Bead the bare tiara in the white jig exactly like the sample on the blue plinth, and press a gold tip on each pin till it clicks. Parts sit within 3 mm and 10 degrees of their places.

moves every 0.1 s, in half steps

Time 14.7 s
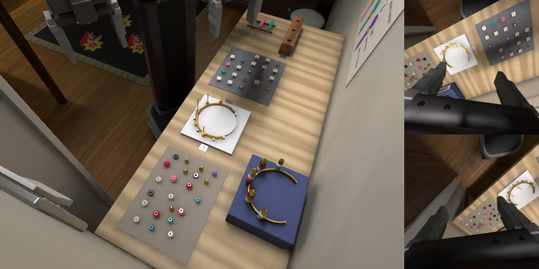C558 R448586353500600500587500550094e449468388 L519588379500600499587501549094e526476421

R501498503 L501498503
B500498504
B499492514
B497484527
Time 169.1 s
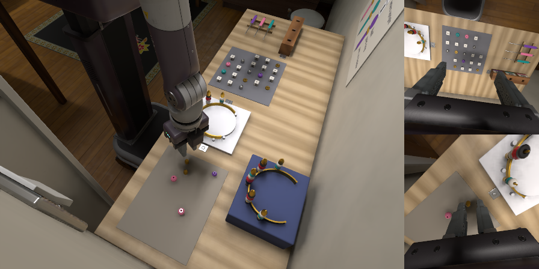C558 R493645326499600501582500557022e476522343 L539588424500600499545501589094e513469443

R495522482498520499500
R496512492498510499500
hold
hold
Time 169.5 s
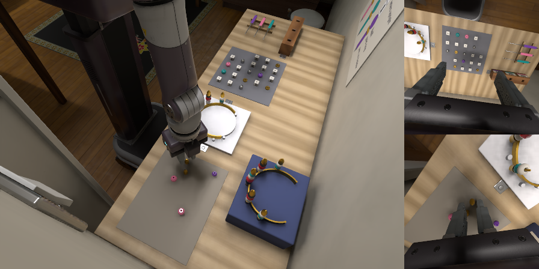C558 R492648324500600501587500549022e475525341 L539588424500600499545501589094e513469443

hold
hold
R502510501
R502522501
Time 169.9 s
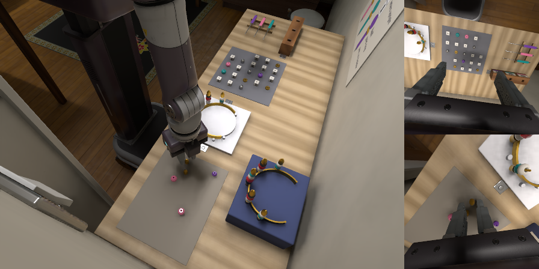C558 R492649324500600501587500550022e476526341 L539588424500600499545501589094e513469443

R499528502
R499526502
R499518502
R499508502
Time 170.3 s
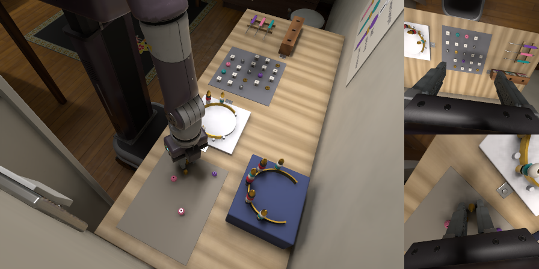C558 R492655324500600501587500550022e477531340 L539588424500600499545501589094e513469443

hold
hold
R499498502498502499478
hold
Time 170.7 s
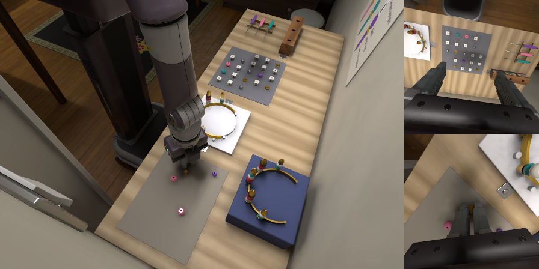C558 R492655324500600500587500549011e477531340 L539588424500600499545501589094e513469443

R499498502500500500500
hold
R499496502
R499480504
R500462510
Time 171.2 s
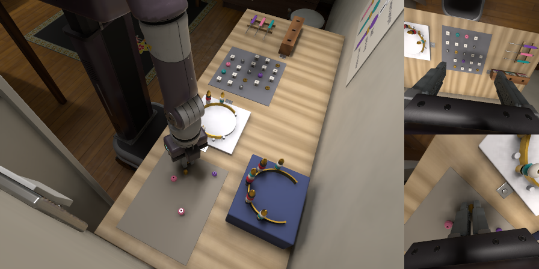C558 R492653324500600500587500549011e476530341 L539588424500600499545501589094e513469443

R503444531500494500500e497450529 Le501500498
R508434552500490500500e498438545 Le499500497
R513434572502484501500
R514442585502480501500
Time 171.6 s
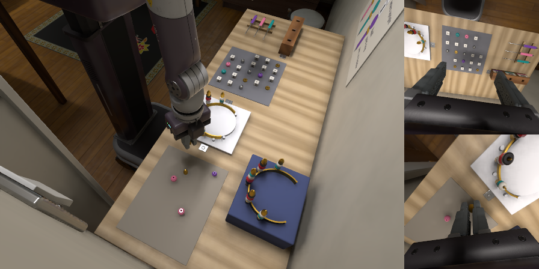C558 R494642331500600499584500554011e476517349 L539588424500600499545500589094e513469443

R515454591502478501500
R514468590502478501500
R512488574503482499500
R508504552503488499500
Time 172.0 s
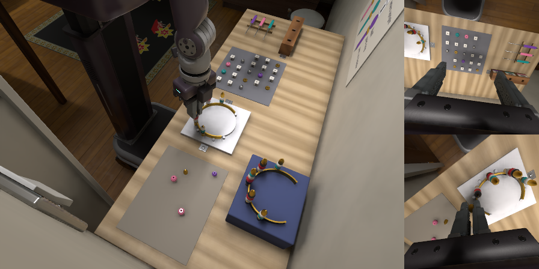C558 R497633352500600499574501567011e479509362 L539588424500600499545501589094e513469443

R502506528503494499500
hold
hold
hold
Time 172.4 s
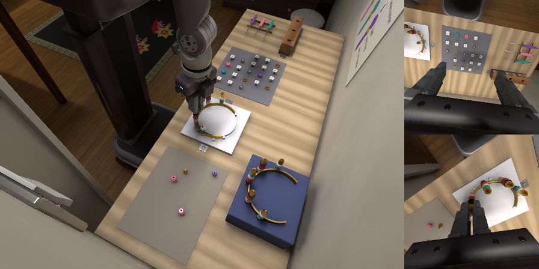C558 R498634355500600500572500569011e480510363 L539588424500600499545501589094e513469443

R500506500
R500512500
R500512500
R499510502
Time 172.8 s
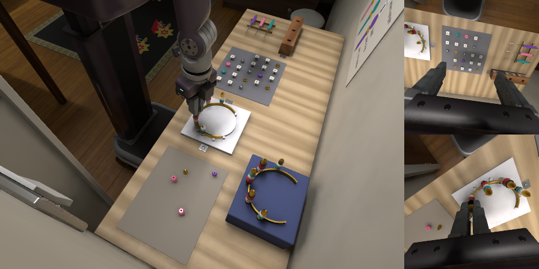C558 R498637355500600500572500569011e481512363 L539588424500600499545501589094e513469443

R497508501
R497506501
R499508502
R499510502
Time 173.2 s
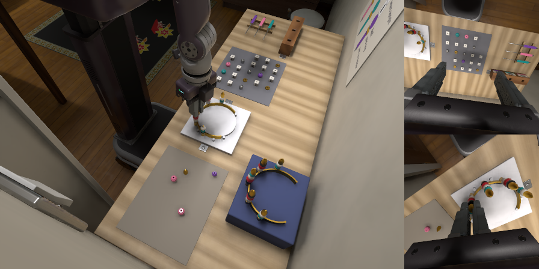C558 R498638355500600500572500569011e481513362 L539588424500600499545501589094e513469443

R497512501
R497514501
R499514502
R499510502
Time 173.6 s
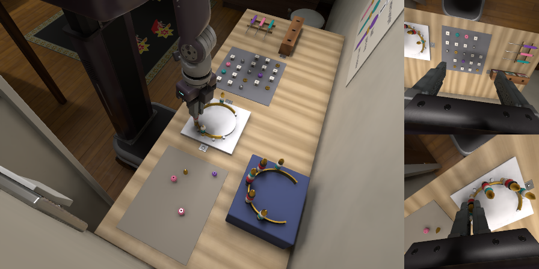C558 R498639355500600500572500569011e482515362 L539588424500600499545501589094e513469443

hold
hold
hold
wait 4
R497504501
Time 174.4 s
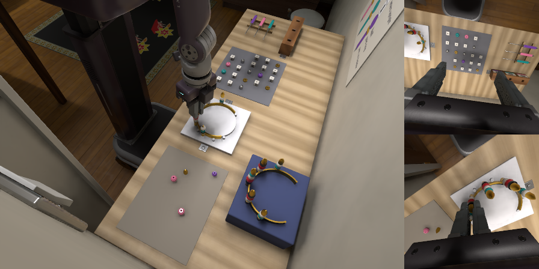C558 R498640355500600500572500569011e482515362 L539588424500600499545501589094e513469443

R497500501500500500510
R497498501500500500508
hold
R499498502
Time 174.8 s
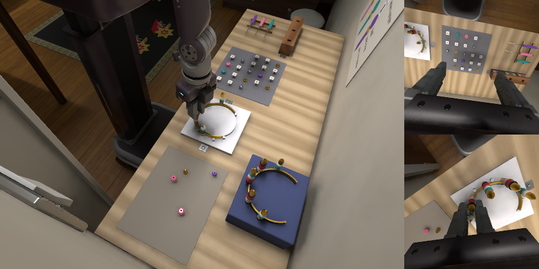C558 R498640355500600500572500569019e481514362 L539588424500600499545501589094e513469443

R499496502
R499482502
R499466502
R498462499
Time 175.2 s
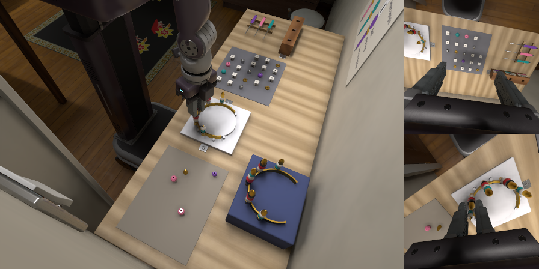C558 R498636355500600500572500569019e480511363 L539588424500600499545501589094e513469443

R497468493500502500500
R494486474500504500500
R490506454501504503503
R488524433501506503500e491530457 Le502500501
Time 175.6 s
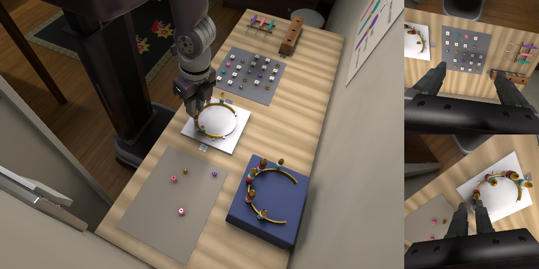C558 R497632351500600500574500568019e478509360 L539588424500600499545501589094e513469443

R486534418500506500500
R482538413498506499500
R482538413
R483538415497504501500
